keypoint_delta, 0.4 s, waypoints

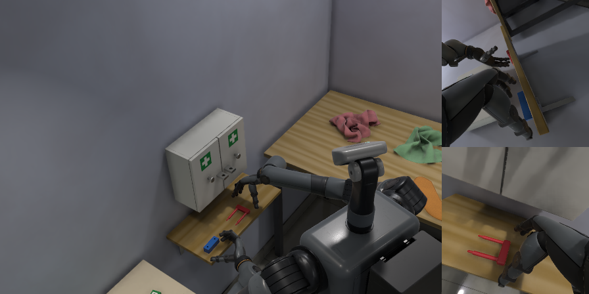R -30 1451 1465, -21 94 -26, -72 3 70, 96, tips 17 -13 122, 29 105 124, 6 107 125, -18 107 121. L -135 1476 1245, -86 21 47, -45 12 -88, 85, tips 16 13 122, 29 -106 123, 6 -71 116, -15 -78 120. Base. Camera 1501, -6 62 78, 100 9 0

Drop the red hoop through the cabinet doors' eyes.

R500500500t500500500i500502500m500500500r500500500 L500500500506498512494502488t500500500i500500500m500527460r503538451 B500500500
